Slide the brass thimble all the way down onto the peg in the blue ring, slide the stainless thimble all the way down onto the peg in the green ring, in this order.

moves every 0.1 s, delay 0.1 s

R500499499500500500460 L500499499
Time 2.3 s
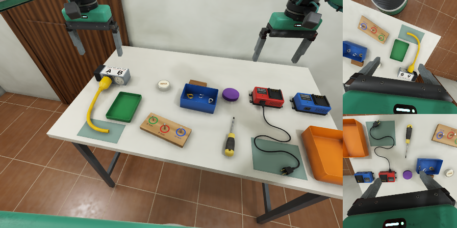C550 R582576364500600499400500507110e638532290 L447572368500600500400500506110e378529307

R496503501500500500460
R490508504501499500460
R482516510501498500460
R475524515501496500471
R470530518502493500500
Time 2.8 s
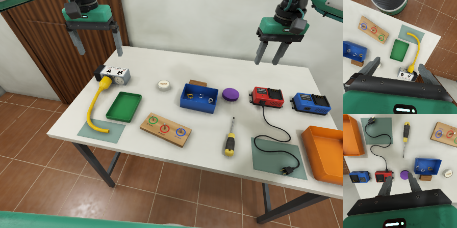C550 R576581368500600500400500504038e635533293 L447572368500600500400500506110e378529307

R467531520502492500500
R466532520502492500500
R466532520502492500500
R467532520502492500500
R467532520502492500500e468514522
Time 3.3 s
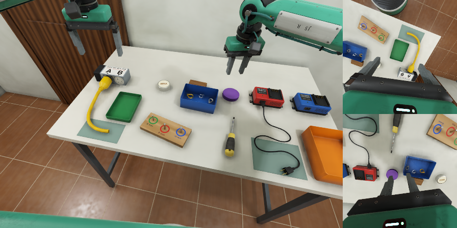C550 R558599379500600503401500489037e622541306 L447572368500600500400500506110e378529306

R467532520502492501500
R466531520502492501500
R467531520502492500500
R467532520502492500500
R468531519502492501500
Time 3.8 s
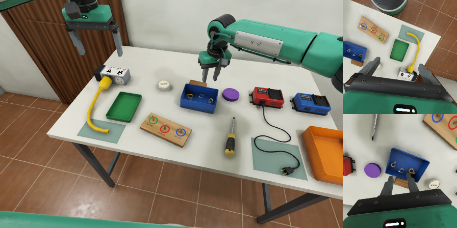C550 R540617391499600505403500474037e604550317 L447572368500600500400500506110e378529306

R470530518502493501500
R476523515502495500500
R483516510502498500500
R491508505
R498502501
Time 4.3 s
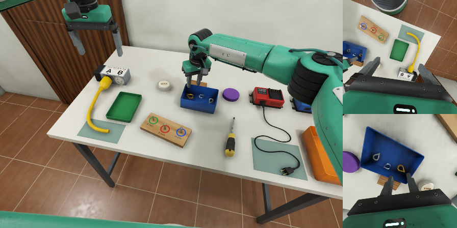C550 R526631399498600507406500466037e586559322 L447572368500600500400500506110e378529306

hold
hold
R501499499
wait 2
R502498498
hold
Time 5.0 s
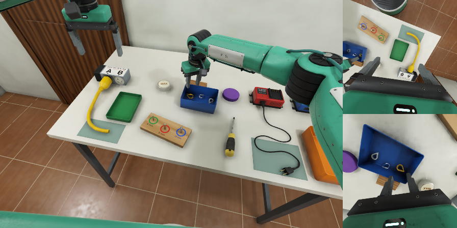C550 R526631399498600507406500466037e585560323 L447572368500600500400500506110e378529306

hold
hold
R500506497500500501496
R500514495
R501523495
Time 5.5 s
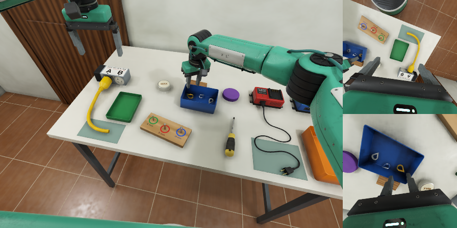C550 R526632399497600507406500466033e585560322 L447572368500600500400500506110e378529306

R501528497
R501525499
R501518499
R500511499
R500508499
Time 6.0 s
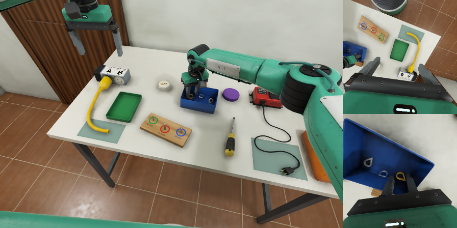C550 R526645398497600507406500466033e584567322 L447572368500600500400500506110e378529306

R501507499
R500506499
hold
hold
R501499499501500500484
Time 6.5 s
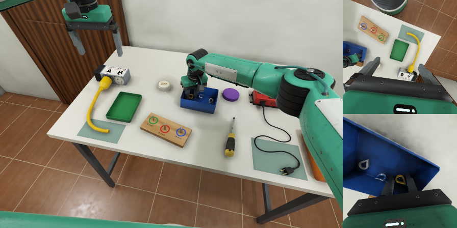C550 R526649398497600507406500466033e582570322 L447572368500600500400500506110e378529306

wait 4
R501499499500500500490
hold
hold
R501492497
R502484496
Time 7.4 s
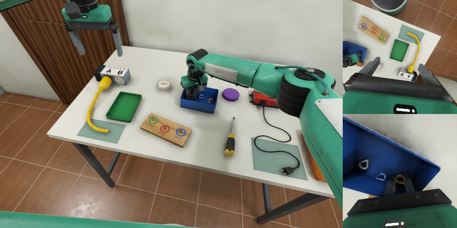C550 R526649398497600508406500466024e583570322 L447572368500600500400500506110e378529306

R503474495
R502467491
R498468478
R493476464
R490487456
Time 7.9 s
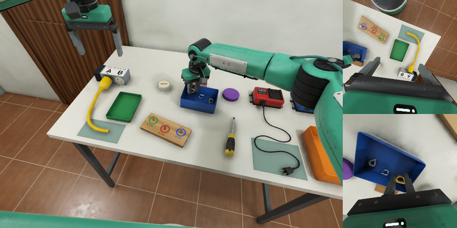C550 R526636393497600508406500466024e590562321 L447572368500600500400500506110e378529306

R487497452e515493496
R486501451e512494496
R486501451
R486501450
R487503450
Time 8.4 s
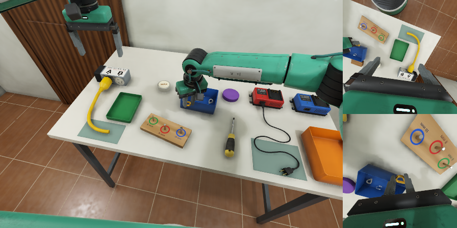C550 R519634368497600508406500466024e600557318 L447573368500600500400500506110e378529306

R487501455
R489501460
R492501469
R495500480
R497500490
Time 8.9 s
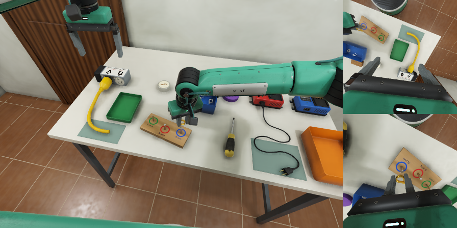C550 R513635345497600508406500466024e602557318 L447573368500600500400500506110e378529307

hold
hold
R501499499
hold
R502502498
R502505497
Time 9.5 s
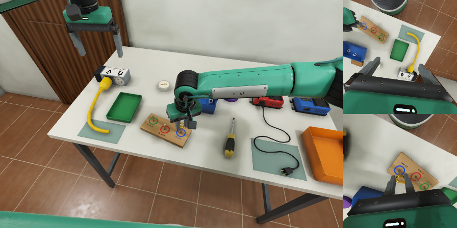C550 R512635343497600508406500466024e602558318 L447573368500600500400500506110e378529307

R502507497
R501508498
R501510499
R501512500
R501514499
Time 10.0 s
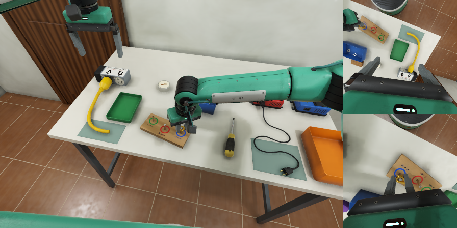C550 R512639342497600507406500466024e602560318 L447573368500600500400500506110e378529307

R500513499
R500510499
R501506499
R501502499
hold
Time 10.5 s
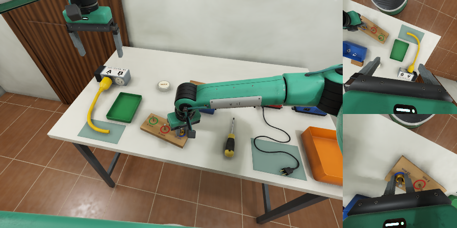C550 R512646343497600508406500466024e601564318 L447573368500600500400500506110e378529307

hold
R501501499499500499511
hold
R501500499500500500500
hold
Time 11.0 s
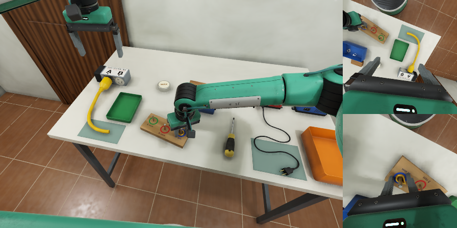C550 R512646342498600507406500466035e600564318 L447573368500600500400500506110e378529307

R501494499
R501485499
R502474503
R505464509499501500500
R509468517499506500500
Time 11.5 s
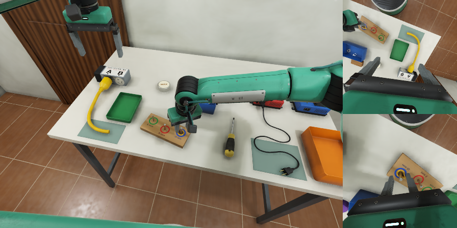C550 R513638344497600507406500466035e602561318 L447573368500600500400500506110e378529307

R514482528499512500500
R518494534498516499500
R519499536498518500500
R518500535499518500500
R518501535499518500500
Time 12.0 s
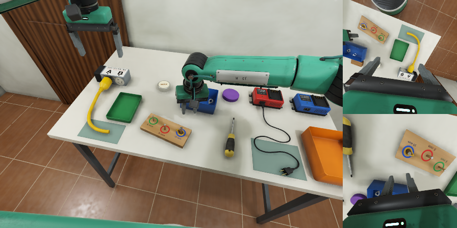C550 R521632361499600504400500491035e603557317 L447573368500600500400500506110e378529306

R517501535499519500500
R518501535500519500500
R518500535500518500500
R517500535499518500500
R517500535499517500500
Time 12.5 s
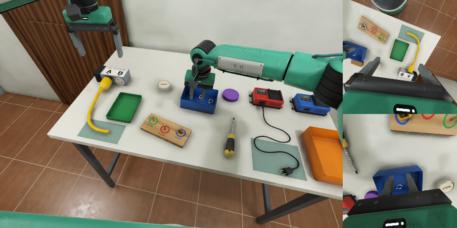C550 R530632381501600502404500526035e599559319 L447573368500600500400500506110e378529306

R517501534499516500500
R516501530500513501500
R512500522500508501500
R508499513
R503499504
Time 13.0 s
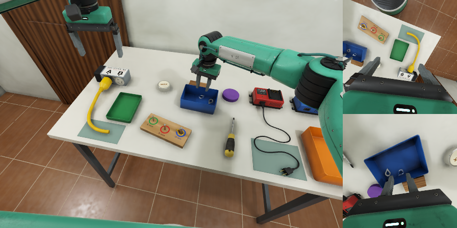C550 R537633397500600499412500548035e591562321 L447573368500600500400500506110e378529306

hold
hold
R501499499
R501503499500500500497
R500509498500500500496
R500517498
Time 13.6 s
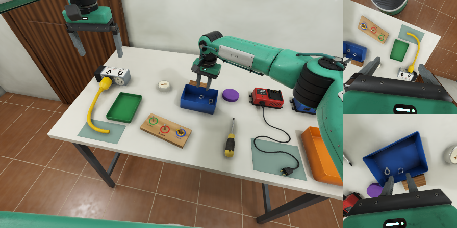C550 R538634398500600500412500548033e590562321 L447573368500600500400500506110e378529306

R500524498500501500497
R500525498
R500520498
R501514499
R501509499
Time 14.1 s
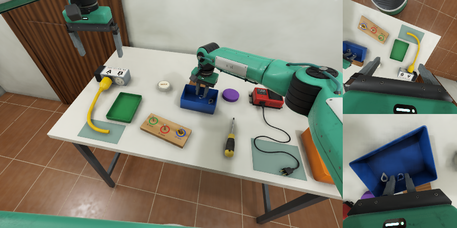C550 R537645397500600499413500549028e587568321 L447573368500600500400500506110e378529306

R501506499
R501506500
R501505500
hold
hold
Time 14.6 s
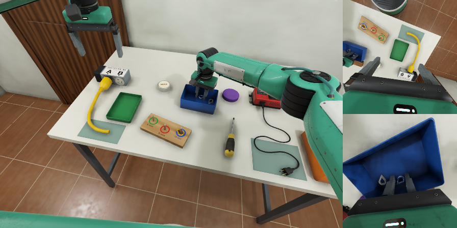C550 R538650398500600499413500549028e586571321 L447573368500600500400500506110e378529306

R501499498501500500497
hold
R501499499500500500500
R501499499500500500497
hold
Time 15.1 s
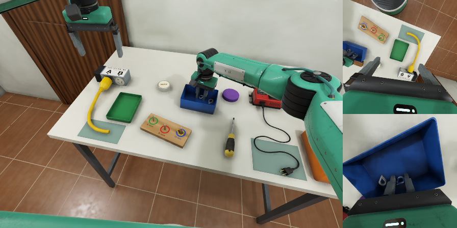C550 R538650398500600500413500549025e586571321 L447573368500600500400500506110e378529306

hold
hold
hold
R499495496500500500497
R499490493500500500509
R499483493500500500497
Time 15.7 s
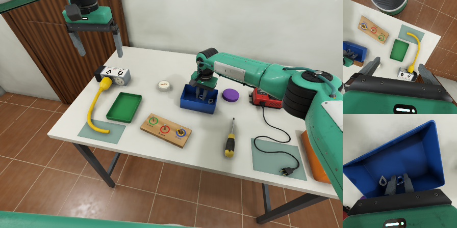C550 R537649397500600500413500549022e587571321 L447573368500600500400500506110e378529306

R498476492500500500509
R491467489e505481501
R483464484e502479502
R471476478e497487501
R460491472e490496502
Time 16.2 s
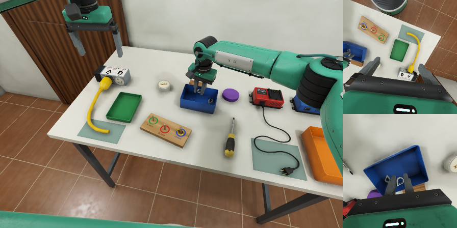C550 R531634391501600500413500549021e591562321 L447573368500600500400500506110e378529306

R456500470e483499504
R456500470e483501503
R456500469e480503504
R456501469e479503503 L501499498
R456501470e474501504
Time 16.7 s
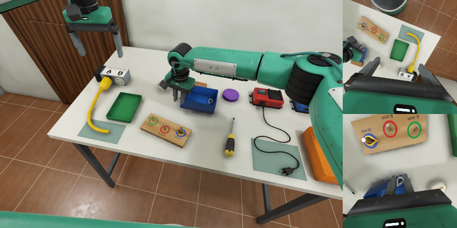C550 R507634375501600500413501549021e584560323 L447573368500600500400500506110e378529306

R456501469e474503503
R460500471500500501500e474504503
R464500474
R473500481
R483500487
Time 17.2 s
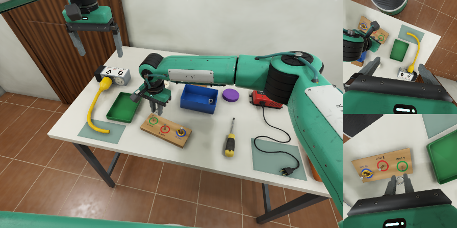C550 R486635360500600500413500549021e571561324 L447573368500600500400500506110e378529306

R492499493
hold
hold
R500503498
R499506497
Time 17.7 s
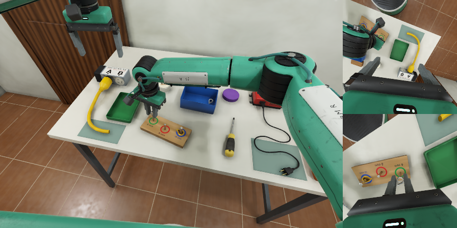C550 R482635358500600500413500549021e568561324 L447573368500600500400500506110e378529307

R500507498
R501508499
R501510499
R501512499
R501513499
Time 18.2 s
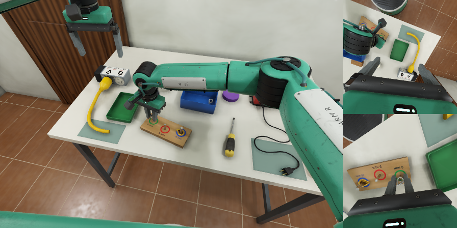C550 R482641357500600500413500549021e567564324 L447573368500600500400500506110e378529306

R501513499
R501510499
R501506499
R501503499
hold
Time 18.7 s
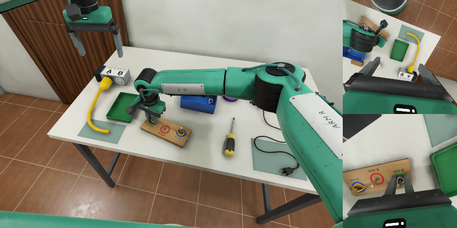C550 R482646357500600500413500549021e566567324 L447573368500600500400500506110e378529306

hold
R501499499500500500511
hold
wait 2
R501498499
R501492499
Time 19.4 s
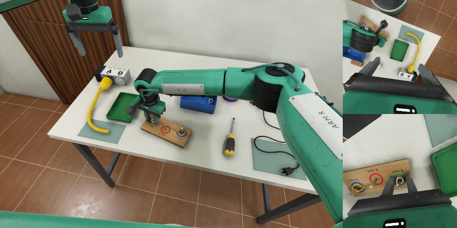C550 R482647357500600500413500549032e566567324 L447573368500600500400500506110e378529307

R501484499
R500474499
R500465499500500500538
R501459498
R501456499
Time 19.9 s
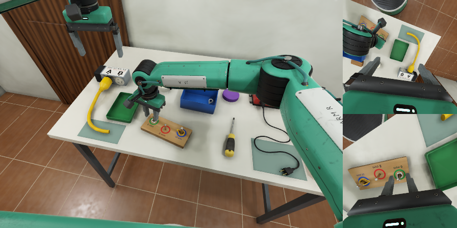C550 R482636357500600500413500549045e567562324 L447573368500600500400500506110e378529306

R500458499
R501464499
R501473498
R501482499
R501491499
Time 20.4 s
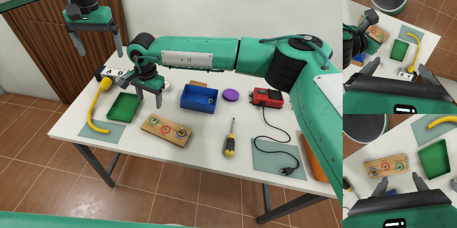C550 R482616357500600500413500549070e569551324 L447573368500600500400500506110e378529307

hold
hold
hold
hold
hold
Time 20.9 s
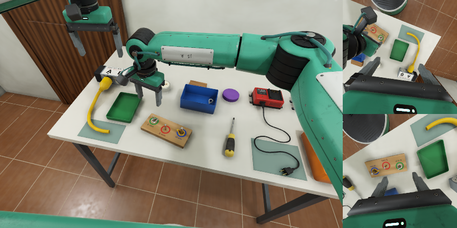C550 R482614357500600500413500549070e569550324 L447573368500600500400500506110e378529306

hold
hold
hold
hold
hold
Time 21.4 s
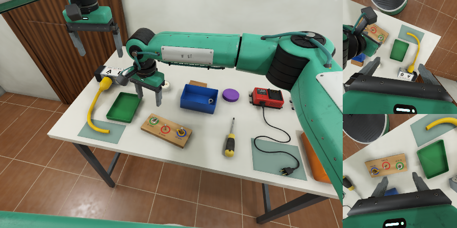C550 R482614357500600500413500549070e569550324 L447573368500600500400500506110e378529306

done
